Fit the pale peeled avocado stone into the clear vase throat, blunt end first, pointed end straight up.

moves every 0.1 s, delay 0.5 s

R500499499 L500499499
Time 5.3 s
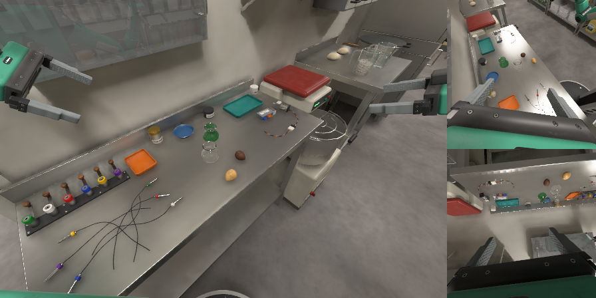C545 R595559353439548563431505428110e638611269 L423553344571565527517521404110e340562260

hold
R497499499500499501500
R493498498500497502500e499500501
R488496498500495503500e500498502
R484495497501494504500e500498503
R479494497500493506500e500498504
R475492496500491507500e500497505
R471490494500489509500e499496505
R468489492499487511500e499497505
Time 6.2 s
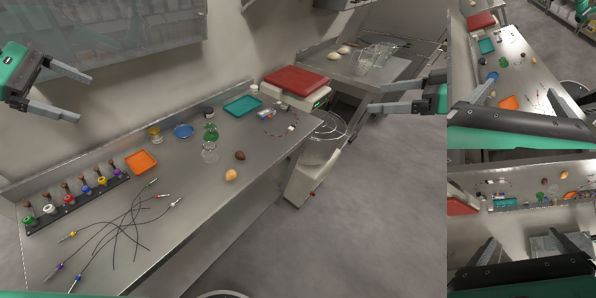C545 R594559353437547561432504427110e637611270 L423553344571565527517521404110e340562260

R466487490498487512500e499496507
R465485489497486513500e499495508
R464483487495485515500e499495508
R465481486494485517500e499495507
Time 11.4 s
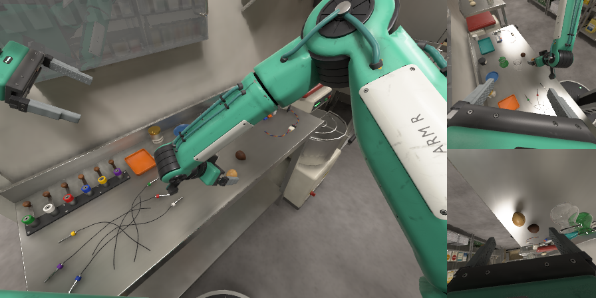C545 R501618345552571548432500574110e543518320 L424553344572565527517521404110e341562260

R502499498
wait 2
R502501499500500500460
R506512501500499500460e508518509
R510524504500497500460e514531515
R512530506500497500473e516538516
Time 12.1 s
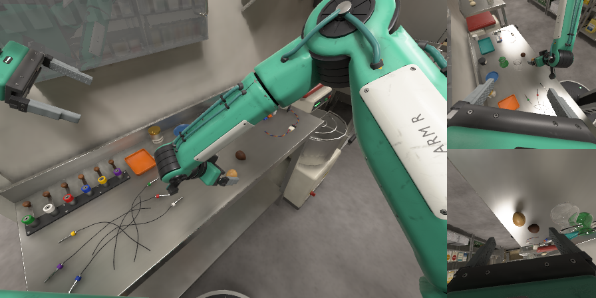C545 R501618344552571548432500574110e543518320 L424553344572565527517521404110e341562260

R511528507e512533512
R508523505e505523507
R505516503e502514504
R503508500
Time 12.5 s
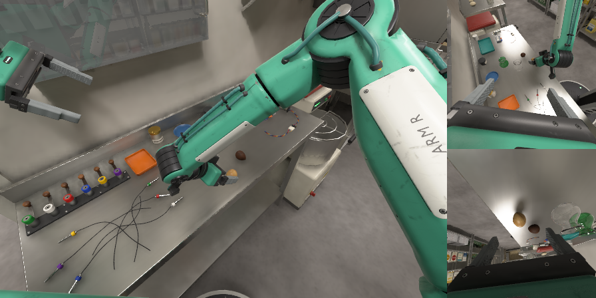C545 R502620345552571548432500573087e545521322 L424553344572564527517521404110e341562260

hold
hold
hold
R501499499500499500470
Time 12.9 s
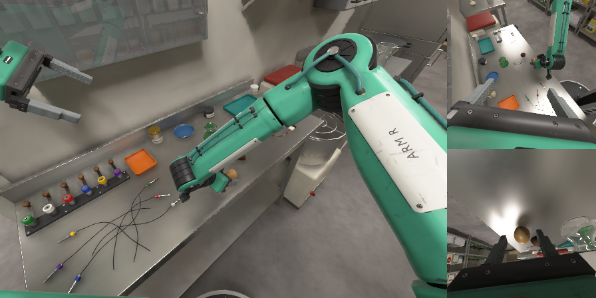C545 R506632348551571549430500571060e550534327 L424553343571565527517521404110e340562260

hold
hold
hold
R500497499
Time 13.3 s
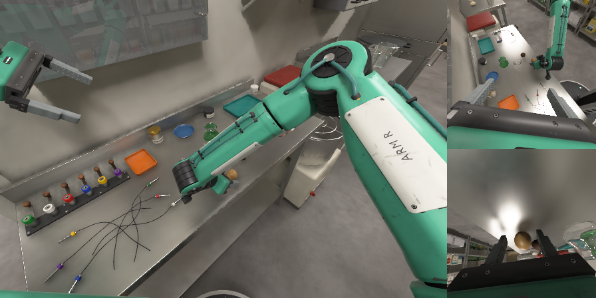C545 R507635348551571549430500571060e550536327 L424553343572565527517521404110e340562260

R500487499501501501500
R501474499503501502500
R501464500507502506500
R500461500510504509500
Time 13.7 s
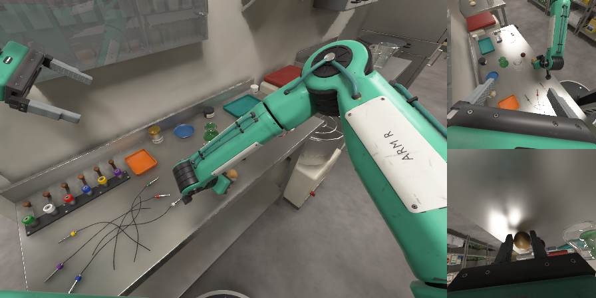C545 R507635348550571550429500571035e550536327 L424553343572565527517521404110e340562260

R499466501512505511500e512477494
R498473502512505512500
R497480504512505513500
R497484505511505514500
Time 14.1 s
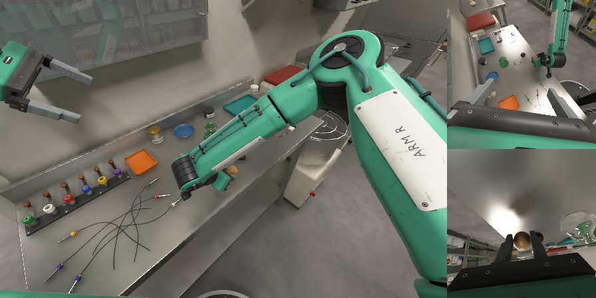C545 R506627348549570551430497571035e552532326 L424553343572565527517521404110e341562260

R496487506511504515500
R495490506510504516500
R494494507510504516500
R494497507509504516500
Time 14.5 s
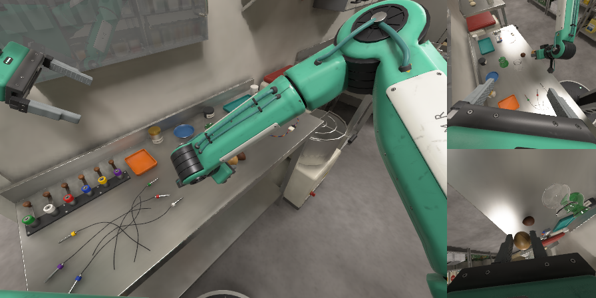C545 R505614349541568560438473573035e558523324 L424553344572565527517521404110e340562260

R493498508508503516500
R493497508507503517500e511508502
R492497508507503518500e511508502
R492497509506503518500
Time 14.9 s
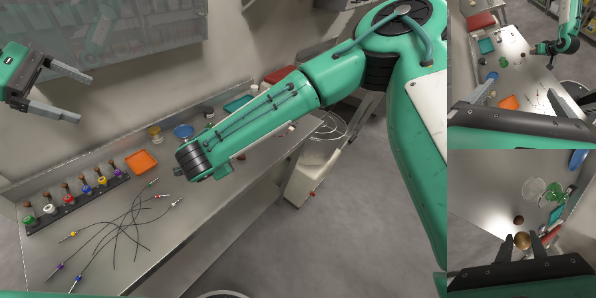C545 R503610352532567567450451572035e563521324 L424553344572565527517521404110e340562260

R493497509505503517500
R493498509504503518500
R493497510503503518500
R492497510503502518500
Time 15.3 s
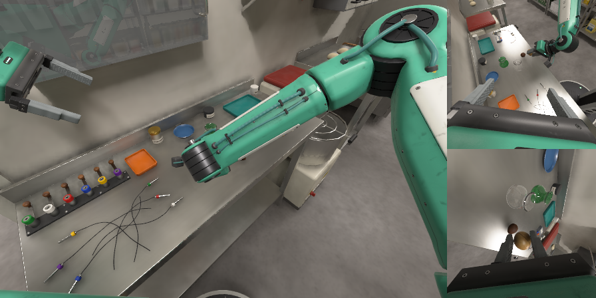C545 R500609356520564574468433567035e568524324 L424553343572565527517521404110e340562260

R493497509502502518500e515513501
R493497508501502519500
R493496509500502519500
R494497509499502519500
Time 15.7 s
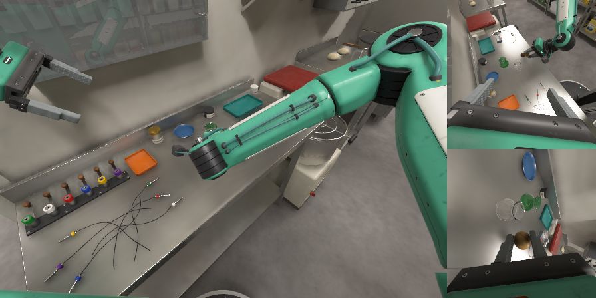C545 R496608360505562579494422562035e574529326 L424553344572565527517521404110e340562260

R495497509499502519500
R495498508498502518500
R495498507497501518500e518518498
R496498507497501519500e518519497
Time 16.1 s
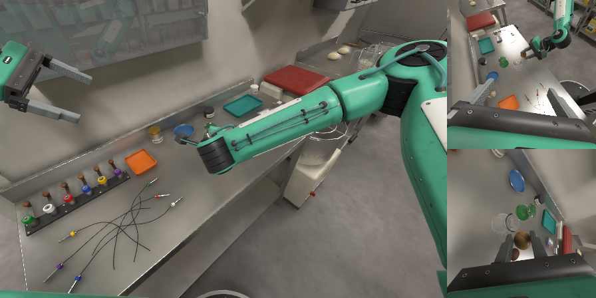C545 R492607365492559580518422560035e581535326 L424553343572565527517521404110e340562260

R497498507496501518500
R497500506494501518500
R497500505494501518500
R499501505493501518500
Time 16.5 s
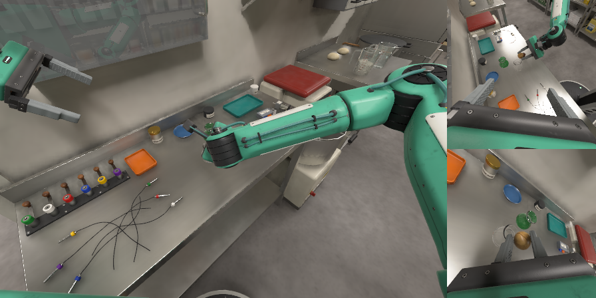C545 R489606369478557579540432561035e589544326 L424553343572565527517521404110e340562260

R500501504493501517500
R500500503492501516500e514517494
R501500502491500516500
R501500501490500517500
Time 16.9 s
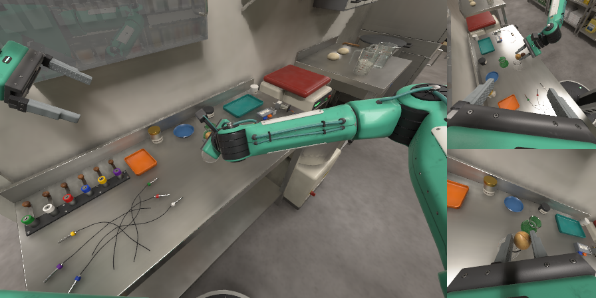C545 R488606372464555575557449564035e597552324 L424553343572565527517521404110e340562260

R502501500490500516500
R503500500490500514500e512510493
R502499500494500509500
hold
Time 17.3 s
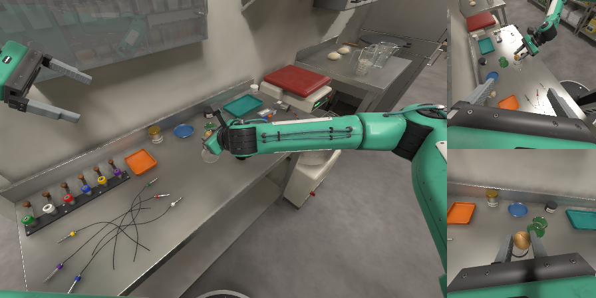C545 R487607374454553571567470567035e603561322 L424553343572565527517521404110e340561260

hold
hold
R500506498
R499512497
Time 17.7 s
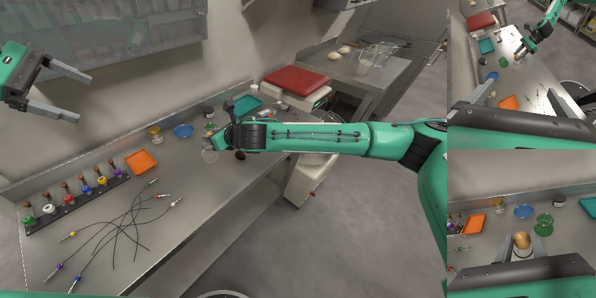C545 R487608375441551563572497570035e609567318 L424553343572565527517521404110e340561260

R499515498
R500513499
R501511499
R501509498
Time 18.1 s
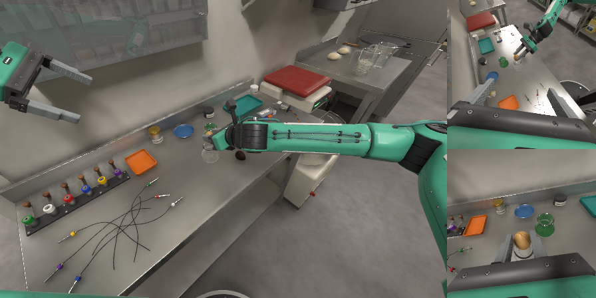C545 R487608375440551562572500570035e610568318 L424553343572565527517521404110e340561259

R501507499
R501506499
hold
hold
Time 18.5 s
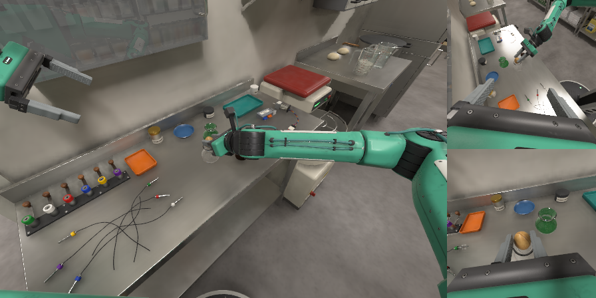C545 R487614375440551562572500570035e609573317 L424553343572565527517521404110e340561259

hold
R501499499501500499521
hold
R500499499500500500500
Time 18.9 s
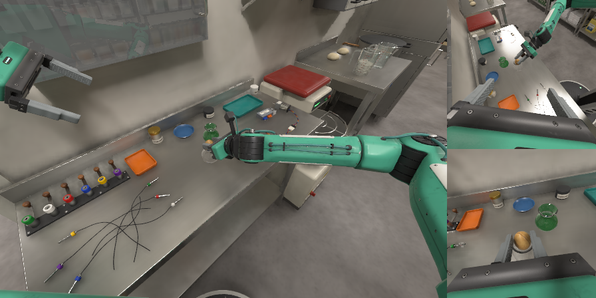C545 R487618375440551562572500570035e609576317 L424553343572565527517521404110e340561259

Re497497502
R504495496
R509487491
R515479484
R521473478
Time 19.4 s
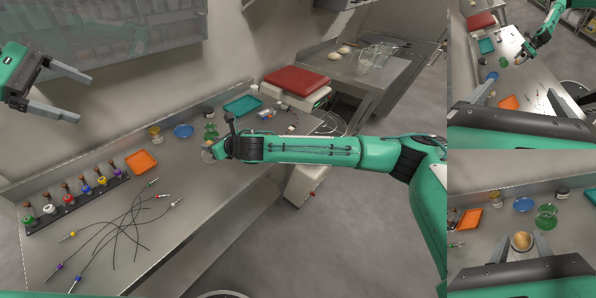C545 R487618375440551562572499570056e609576317 L424553343572565527517521404110e340561259

R523472476e524480488
R523475477e523481487
R517482483e516486490
R508491492
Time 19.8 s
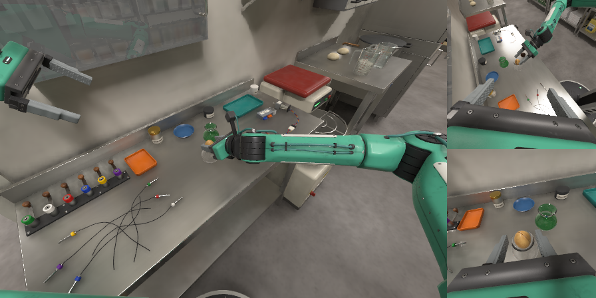C545 R488616374440551562572499570056e611574316 L424553343572565527517521404110e340561259

hold
hold
R501499499
hold
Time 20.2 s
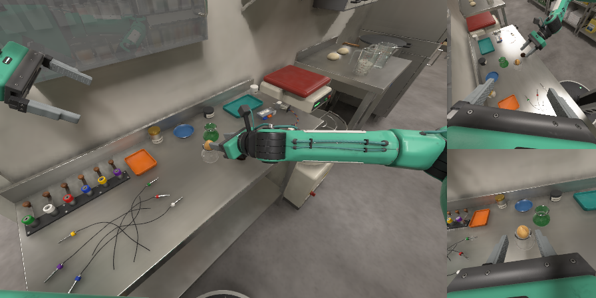C545 R497604364440551562572499570056e621567311 L424553343572565527517521404110e340561260

R502498498
hold
hold
hold
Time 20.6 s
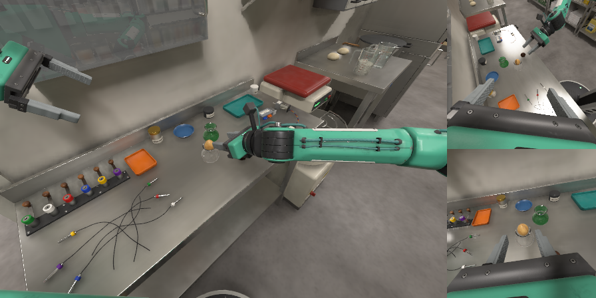C545 R499602362440551562572499570056e623565310 L423553344572565527517521404110e340562260

hold
hold
hold
hold
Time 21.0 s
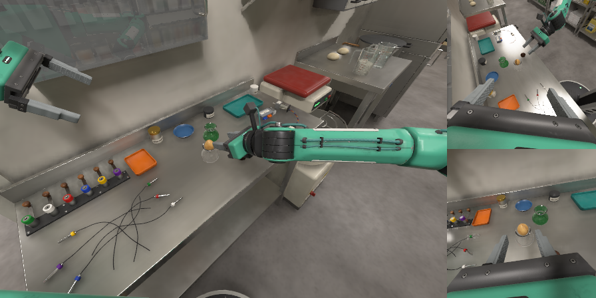C545 R499602362440551562572499570056e623565310 L423553344572565527517521404110e340562260

hold
hold
hold
hold
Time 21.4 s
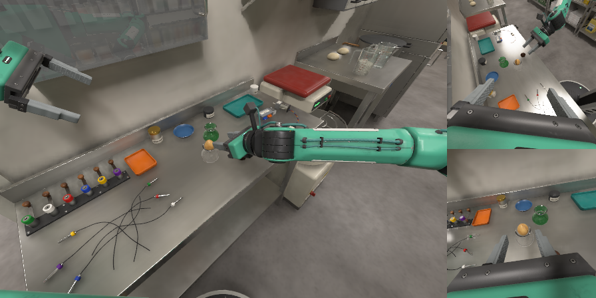C545 R499602362440551562572499570056e623565310 L423553344572565527517521404110e340562260

hold
hold
hold
hold
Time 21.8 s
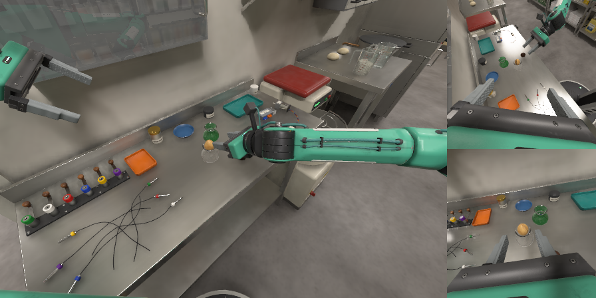C545 R499602362440551562572499570056e623565310 L423553344572565527517521404110e340562260

done
